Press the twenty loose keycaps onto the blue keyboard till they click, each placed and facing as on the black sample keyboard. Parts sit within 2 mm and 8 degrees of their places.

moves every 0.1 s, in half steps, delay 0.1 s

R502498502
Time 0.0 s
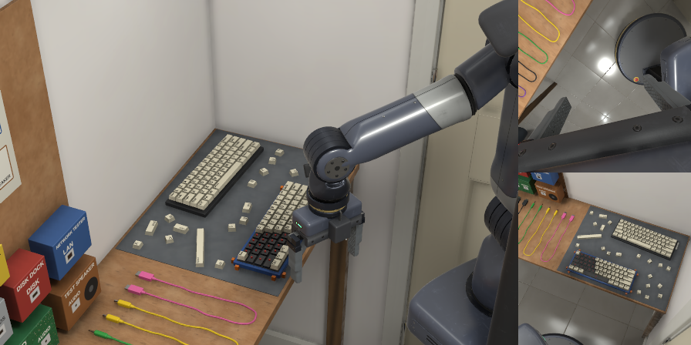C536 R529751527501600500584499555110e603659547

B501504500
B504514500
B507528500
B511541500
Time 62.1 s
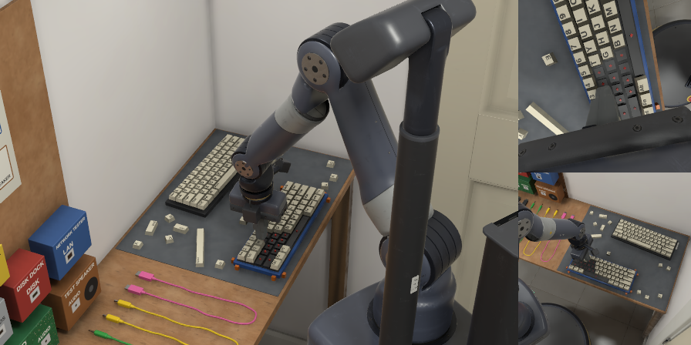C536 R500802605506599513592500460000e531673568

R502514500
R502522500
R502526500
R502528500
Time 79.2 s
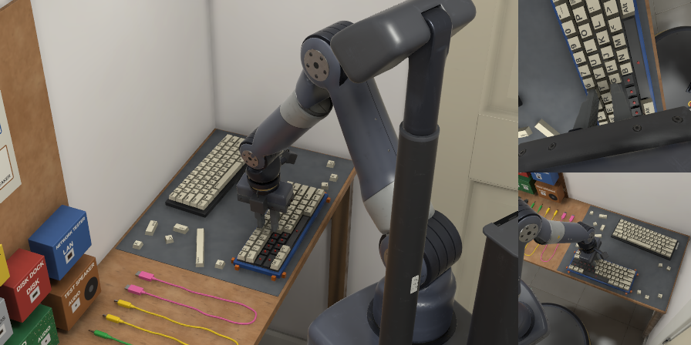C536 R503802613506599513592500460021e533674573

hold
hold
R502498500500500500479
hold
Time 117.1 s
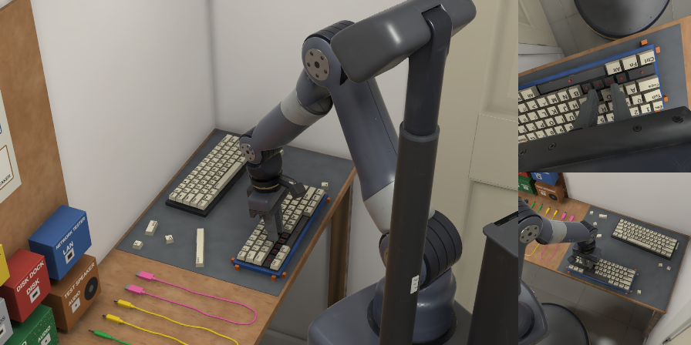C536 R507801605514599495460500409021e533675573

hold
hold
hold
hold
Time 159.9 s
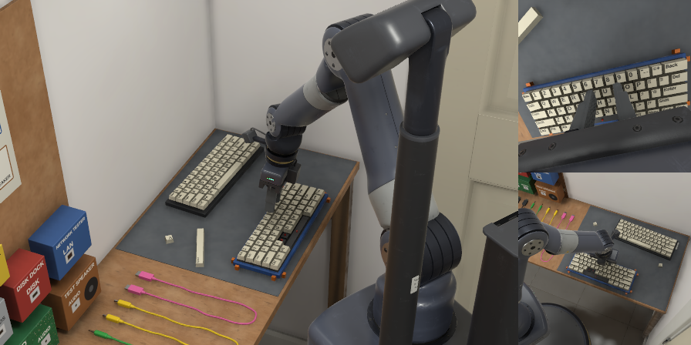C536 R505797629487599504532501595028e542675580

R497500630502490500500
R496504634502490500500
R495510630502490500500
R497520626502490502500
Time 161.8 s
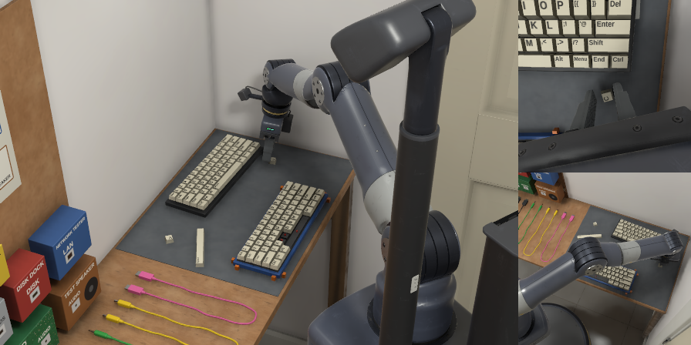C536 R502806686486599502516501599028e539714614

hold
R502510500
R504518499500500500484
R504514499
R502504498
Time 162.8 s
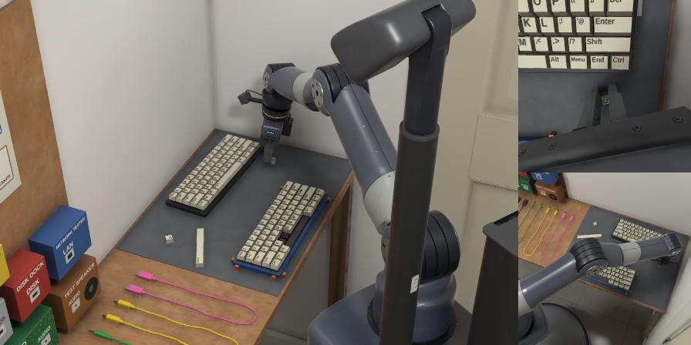C536 R502809686486599501516501599014e539716614

R502482500
R501464496500504500500
R504454473500518500500
R505456447500536500500
R507460414500556500500
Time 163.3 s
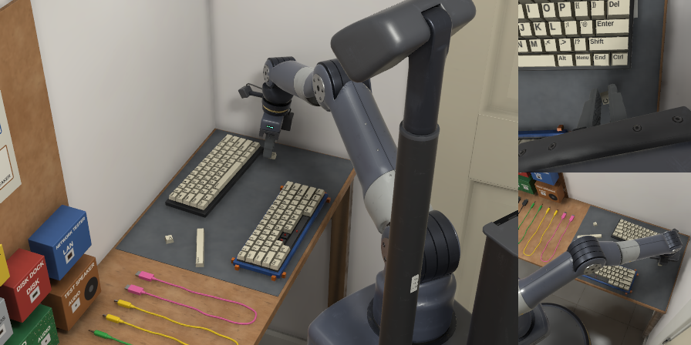C536 R502803684487599502522501598014e539710612

R510466390500574500500
R512474377500582500500
R514484377498582500500
R516494375498584498500
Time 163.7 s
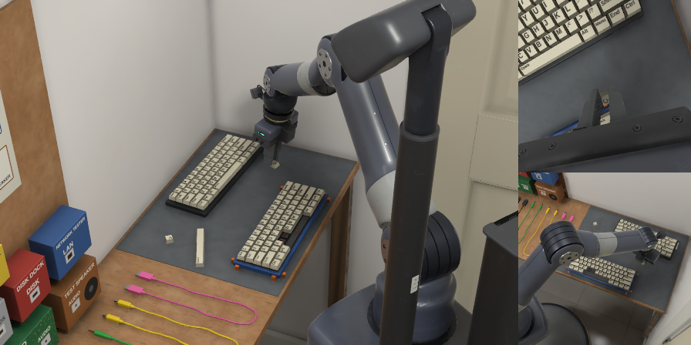C536 R504796663489599510566500575014e540688596

R516498375498582498500
R516500375498582500500
R516500375498582500500
R516502375498582500500
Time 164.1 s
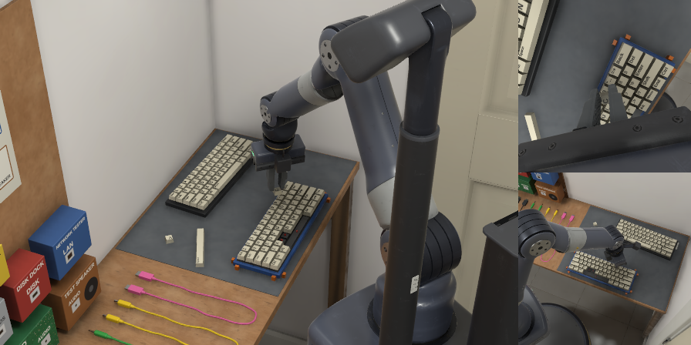C536 R508795636497599514597500523014e541675580

R515508385500576500500
R512516412500560500500
R508522440498540500500
R504520471498520500500
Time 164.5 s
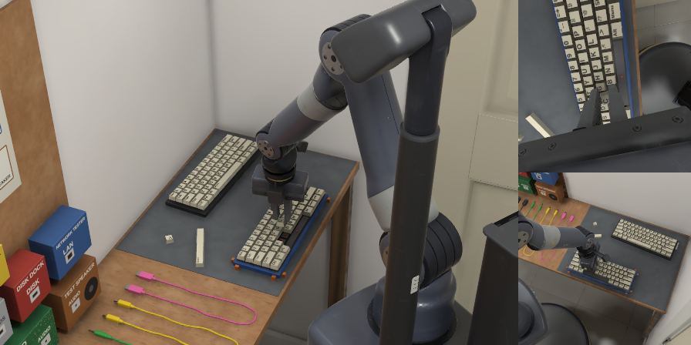C536 R511797612505599514595499469014e540670569

R501514492
hold
hold
R502500500
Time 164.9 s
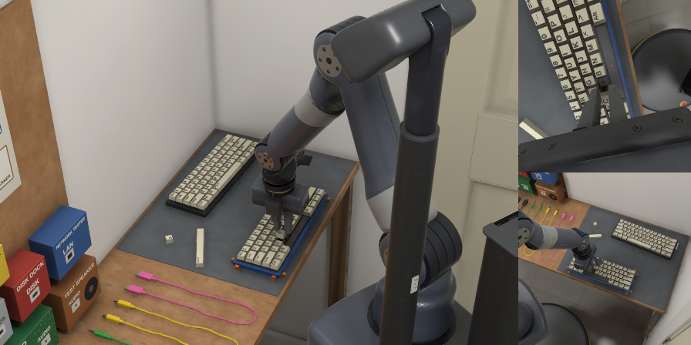C536 R511800608506599513592499461014e538671569

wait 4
R502500502
hold
hold
hold
R502506500
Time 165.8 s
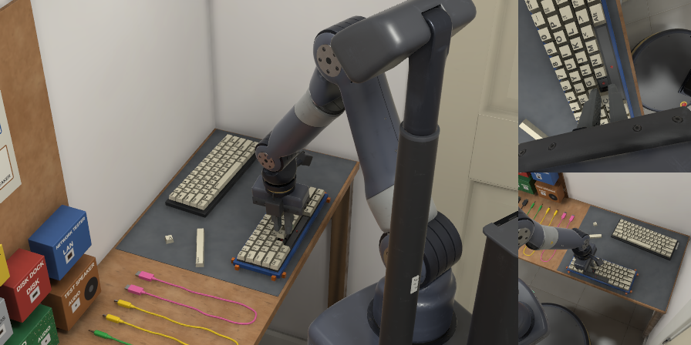C536 R511801609506599513592499461014e538671570

R502514500
R502514500
R500508500
hold
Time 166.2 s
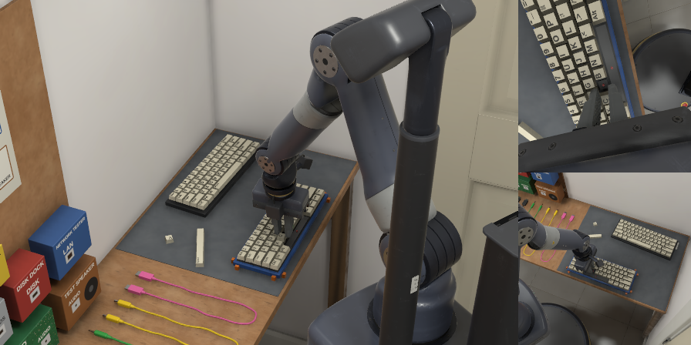C536 R511803609506599513592499461014e536672571

R502500500500500502510
R502500500500500502507
R502500500500500500500
hold
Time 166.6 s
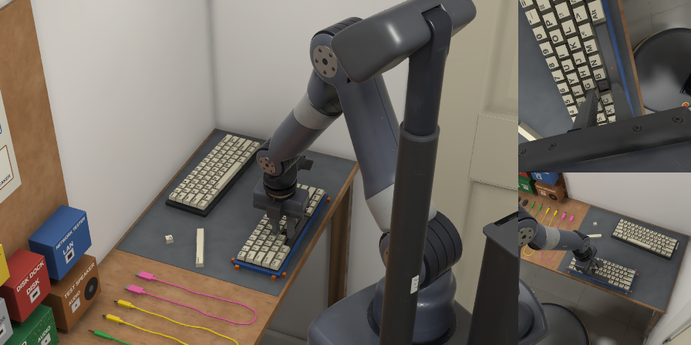C536 R511803609506599513592500461021e536672571

hold
hold
R502494498
R502488498
R502490498
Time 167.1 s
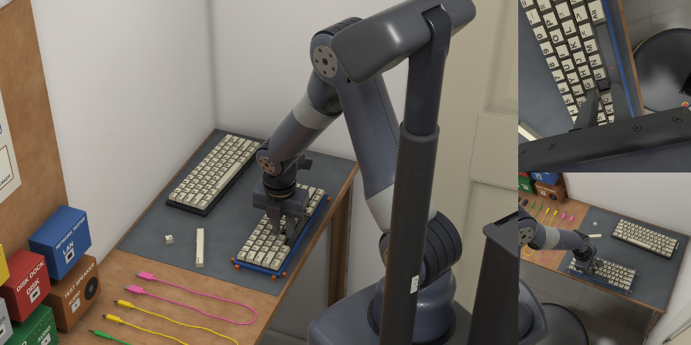C536 R511803608506599513592500461021e536672571

hold
R500498500
R500498500500500500479
hold
R502498500
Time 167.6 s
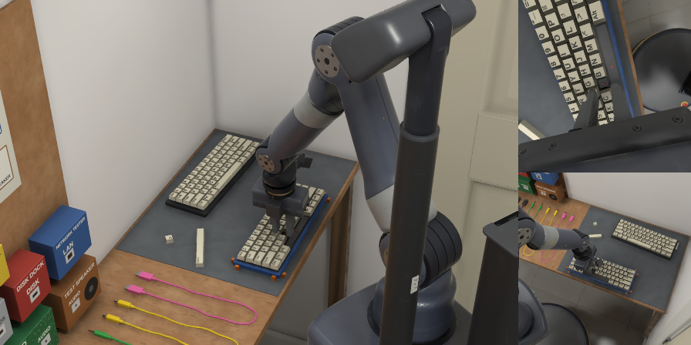C536 R511802608506599513592499461018e537671570

hold
hold
hold
R502504500
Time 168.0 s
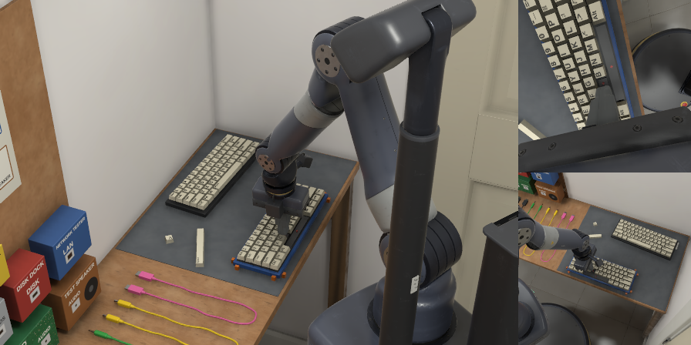C536 R511802608506599513592499461000e537671570

R502510500
R502518500
R502524500
R502526500
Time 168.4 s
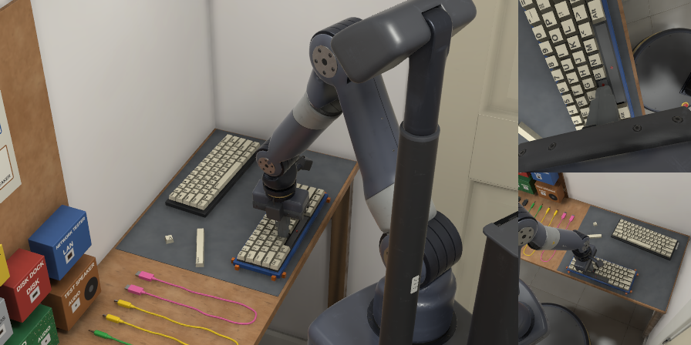C536 R511804608506599513592500461000e536672571

hold
hold
R502504500500500500528
R498484500500498500500
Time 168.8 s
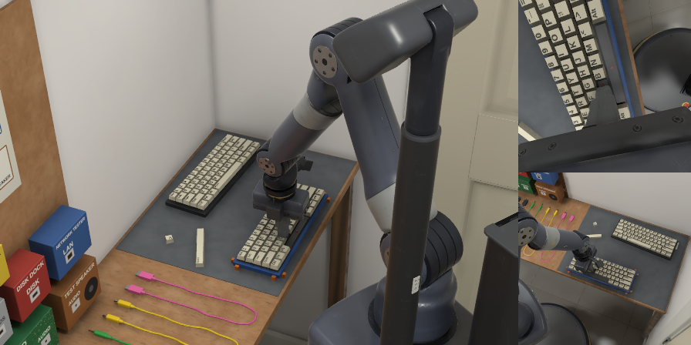C536 R511804608506599513592500461000e536672572

R482468500500482500500
R462460503500462500500
R436474506500438500500
R418492509500420500500
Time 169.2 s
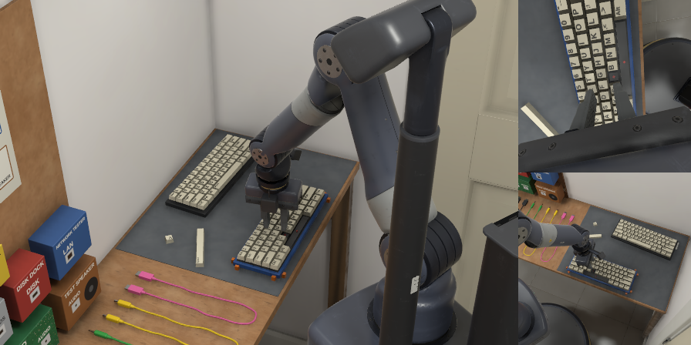C536 R505798609503599513598500480028e538670568

R408500508500410500500
R410498508500412500500
R410498506500410500500
R412500504500410502500
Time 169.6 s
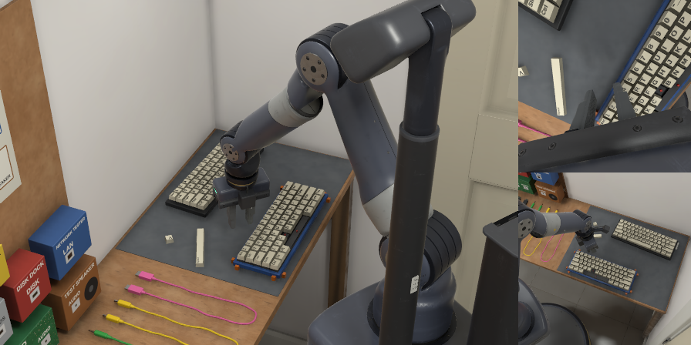C536 R486797611495599512590499544028e531674569

R412500504500410502500
R414498503500412502500
R415500501500410500500
R417506501500412500500
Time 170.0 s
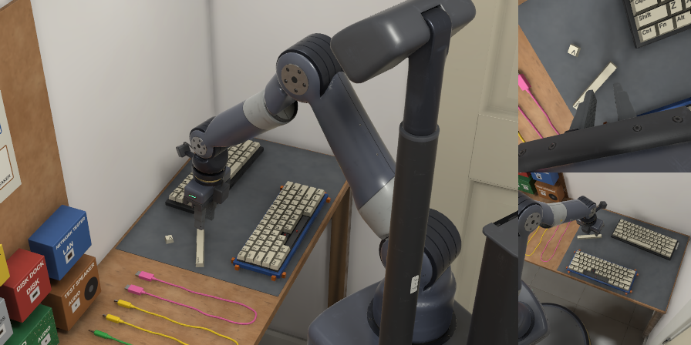C536 R466797611488599506543500590028e522680571

R419520501500412502500
R426530502500418502500
R446530501500438502500
R466526501500458502500
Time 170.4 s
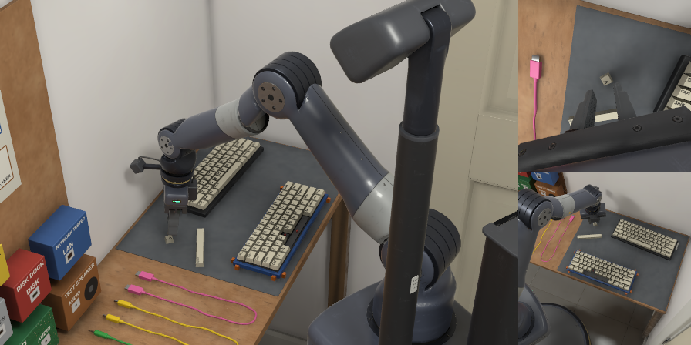C536 R449802611487599497482501598028e512690575

R486518500500480500500
R496512501
R502504500
hold
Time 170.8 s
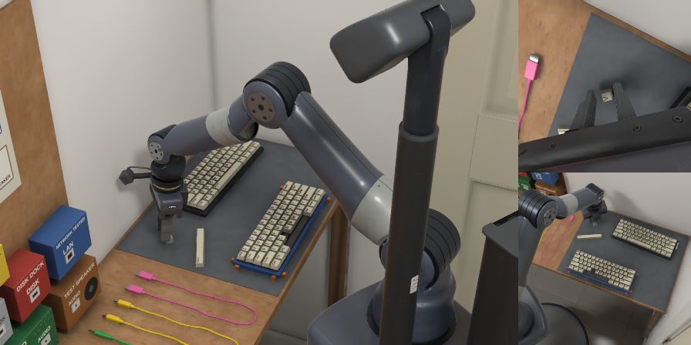C536 R445806611488599495469501595028e508696577

hold
hold
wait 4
R504508499
R504516499500500502484
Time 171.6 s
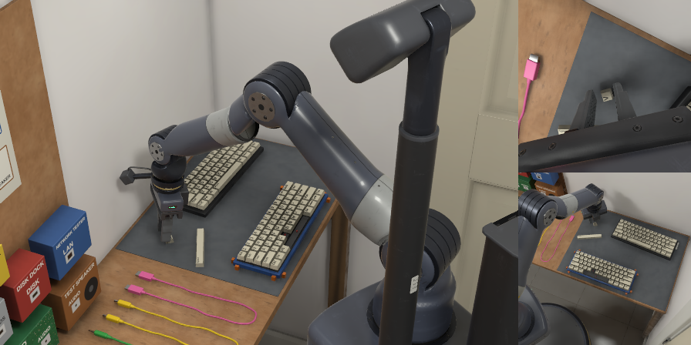C536 R446806611488599495469501595028e508696577

R504512499
R502502500
hold
R502500500500500500496
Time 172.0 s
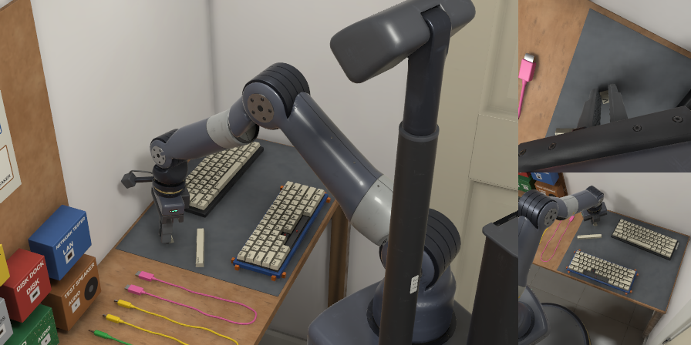C536 R446809611487599495469500595014e508697578

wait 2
R502482500
R504464499502502500500
R520454499502518500500
R540454501500538500500
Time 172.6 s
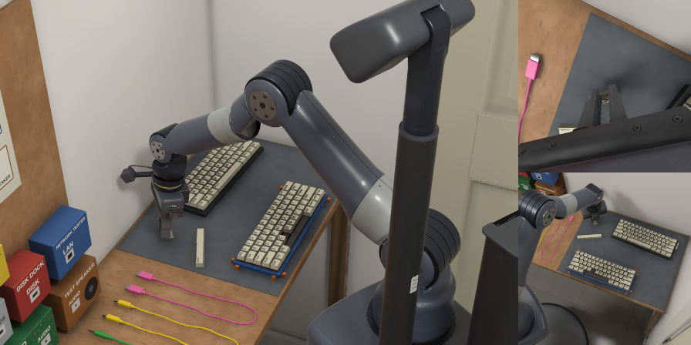C536 R446804611487599496472500596014e509695577

R563460504498562500500
R581466505498580500500
R591478504500588500500
R593486504500590500500
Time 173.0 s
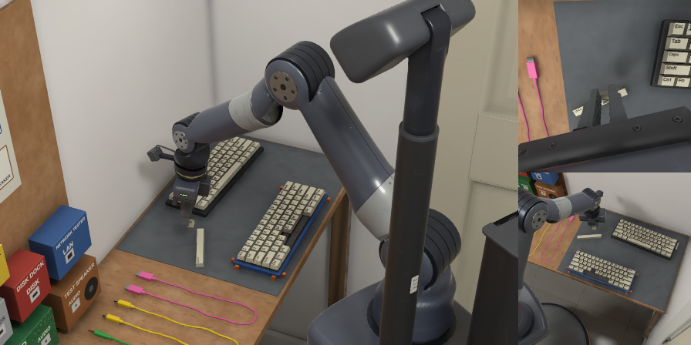C536 R463796612487599504529500596014e521682573

R591494502500590500500
R593498502500590498500
R595498501500590498500
R595498501500590500500
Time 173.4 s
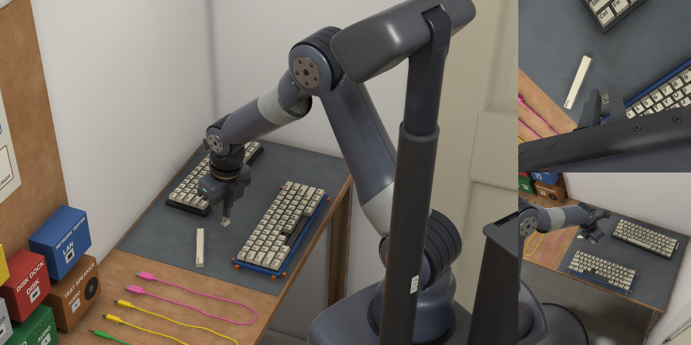C536 R481796613492599511577500563014e528676571

R593498500500588500500
R593500500500588500500
R593502498500586500500
R586504497500582500500
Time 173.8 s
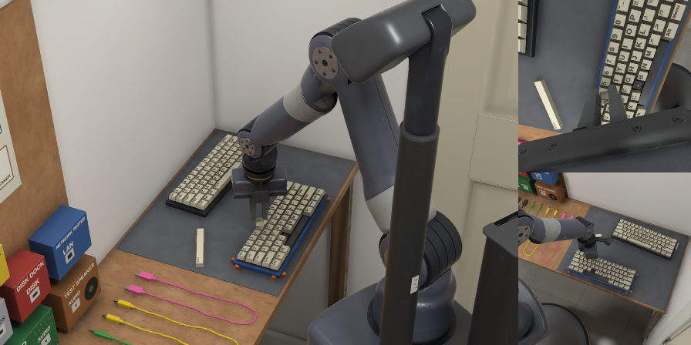C536 R501796613500599514600500502014e536671569

R566514497500564500500
R544522498500542498500
R524520499500522498500
R508512499
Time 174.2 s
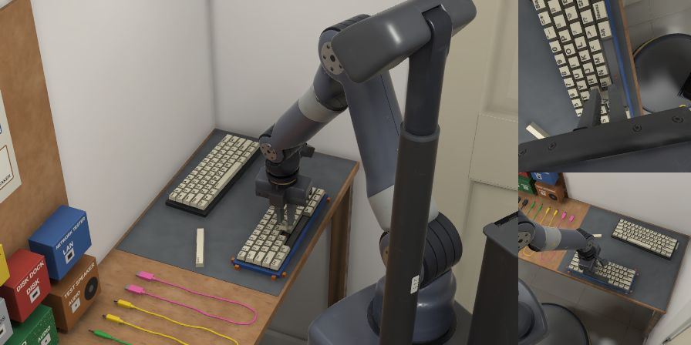C536 R513799613506599513592499461014e539671571

R500506498
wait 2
R502498500
R502500500
R502508500
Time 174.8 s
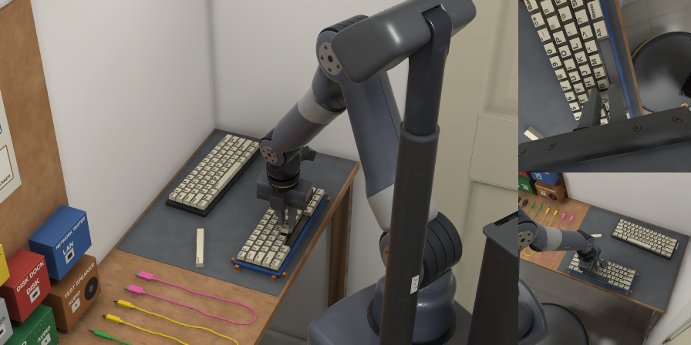C536 R513800613506599513592499460014e539671572

R500516500
R500514500
R500508500
hold
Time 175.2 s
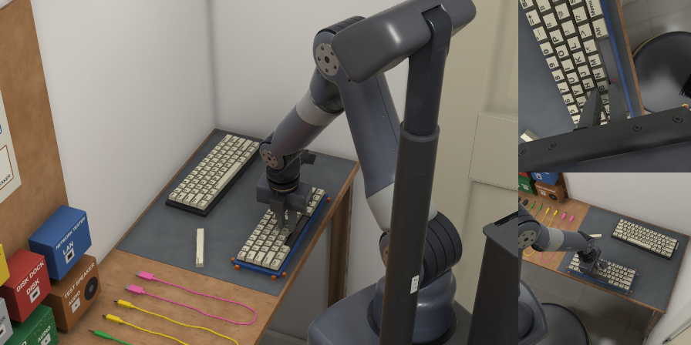C536 R513803613506599513592499460014e538673573

R502500500500500500510
R502500500500500500507
hold
hold
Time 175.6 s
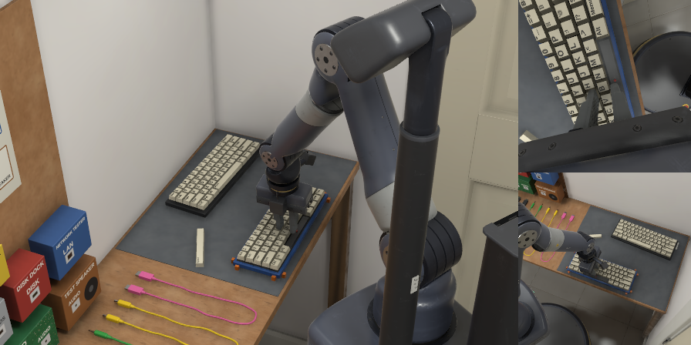C536 R513803613506599513592499460021e537673574

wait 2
R502498500
hold
R502494500
R502488498
hold
R500494500
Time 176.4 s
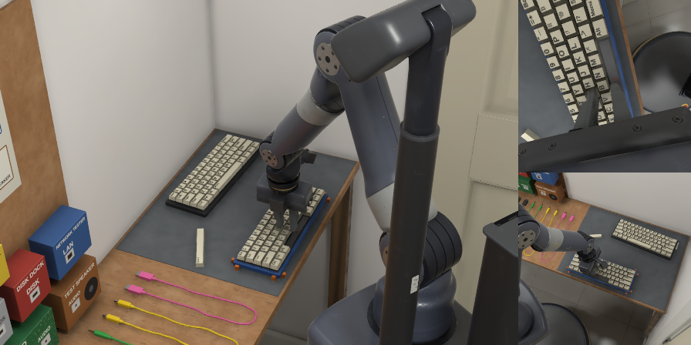C536 R513802613506599513592499460021e538672573

hold
R502498500500500500479
hold
hold
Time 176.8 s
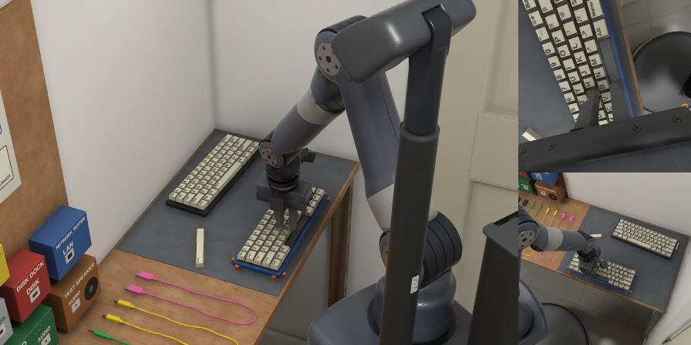C536 R513802613506599513592499460015e538672572

hold
hold
hold
R500504500
R500510500
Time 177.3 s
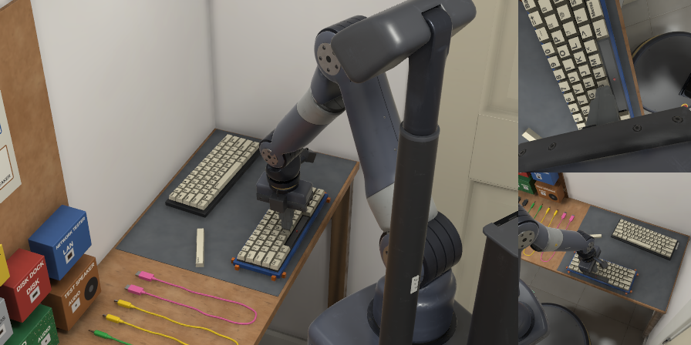C536 R513802613506599513592499460000e538672572

R502518500
R502524500
R502524498
R502524498
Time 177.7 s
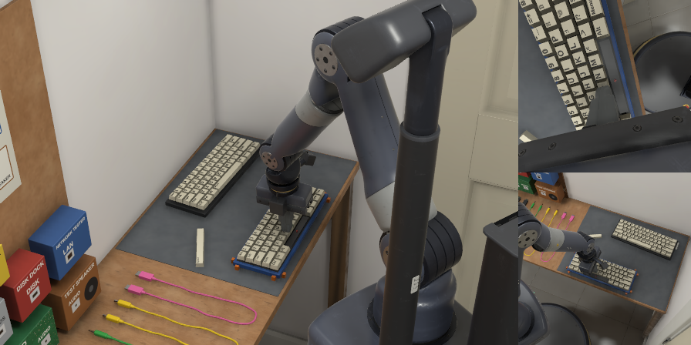C536 R513804613506599513592500461000e537673574

hold
hold
R502502498500500500528
R498482498
R479470497500494500500
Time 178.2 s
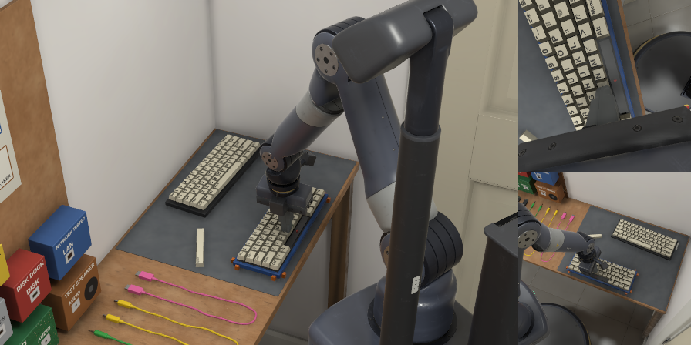C536 R513803613506599513592500461001e537673573

R451464494500486500500
R420478492500478500500
R398492491500472500500
R388500489500468500500
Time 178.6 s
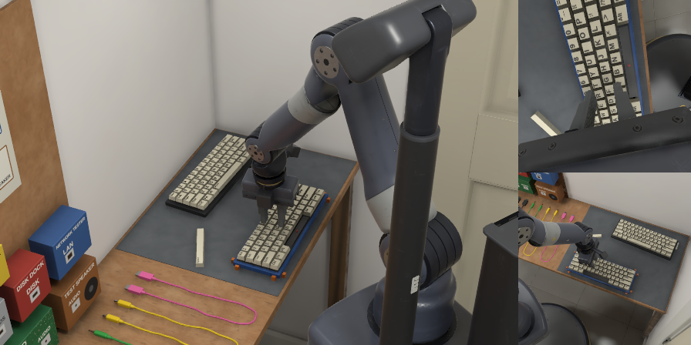C536 R503798612505599514595500470028e535672569

R388502489500468502500
R390516488498470502500
R398528489498472500500
R422532492500478500500
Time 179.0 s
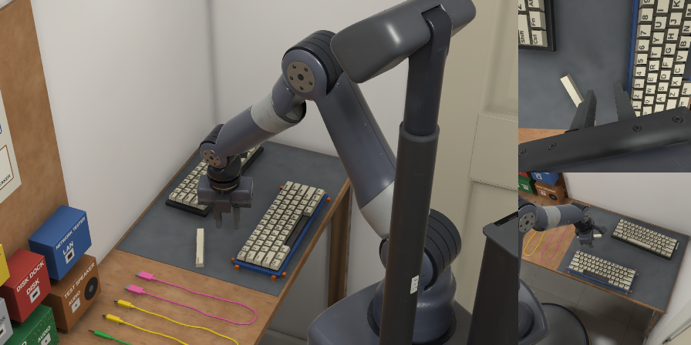C536 R478799609502599514600499493028e523678569

R449528495500486502500
R475520497
R496512501500498502500
hold
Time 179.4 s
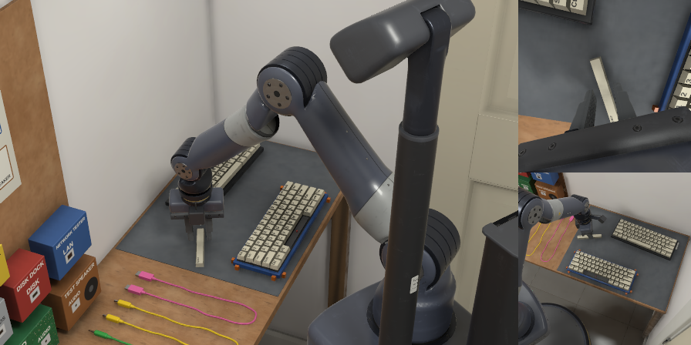C536 R466805608500599514600499504028e514686570

R504500499
hold
hold
R502508500
R502518500500500500484
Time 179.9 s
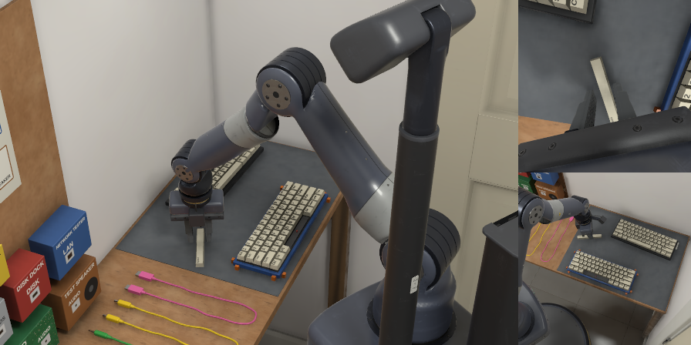C536 R466806608500599514600500504028e514686570

R502514500
R502504502
hold
R502498500500500500496
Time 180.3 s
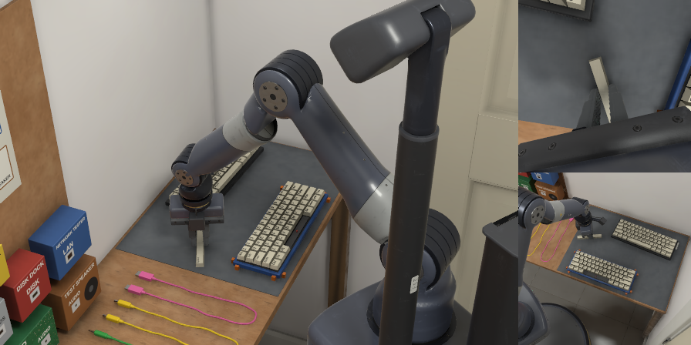C536 R466809608500599514600499504014e513687571

hold
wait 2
R502482500
R506464501
R531454504500506500500
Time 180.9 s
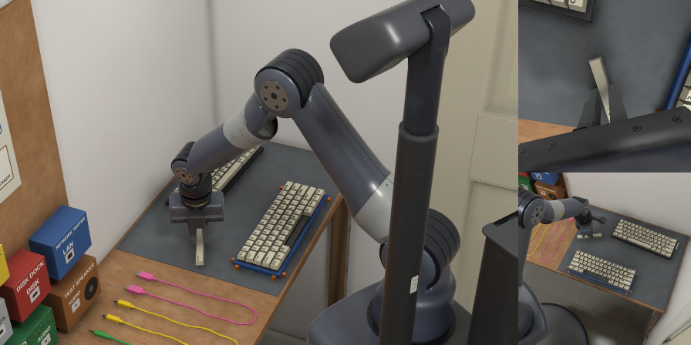C536 R466806608500599514600499505014e513687571

R559456506500514500500
R594460512500522500500
R621468516500528500500
R634480519500532500500
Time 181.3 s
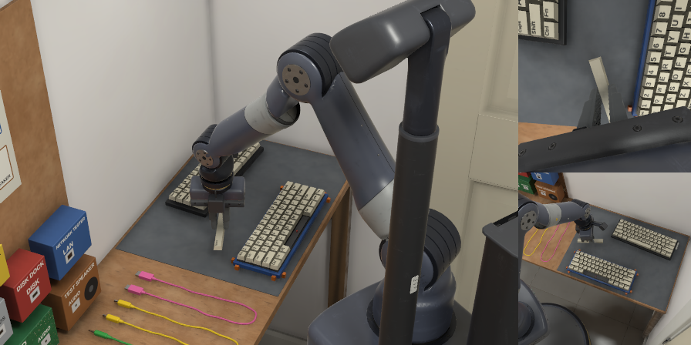C536 R484797611502599514599500489014e527676569

R632490519500532500500
R627496517500530498500
R621502516500528498500
R590512512500522500500
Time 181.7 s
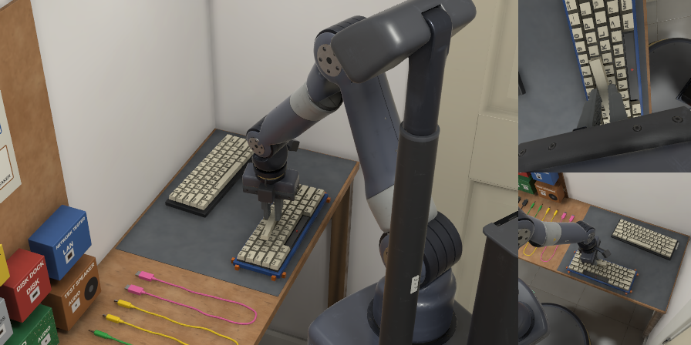C536 R509796614504599513595500469014e538671570

R562522508500516500500
R531520502
R508512501
R502506500
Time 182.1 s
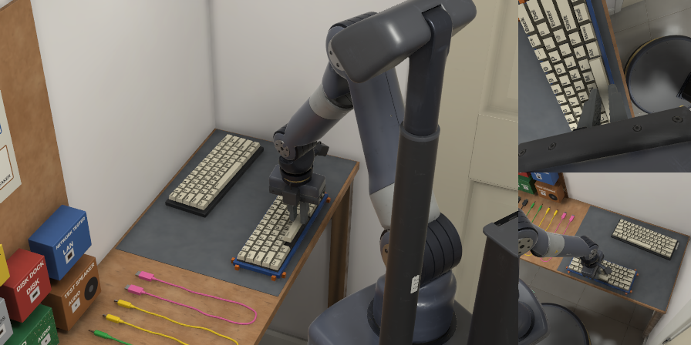C536 R520800616505599512592500461014e543670573

R500502500
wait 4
R500500500
hold
hold
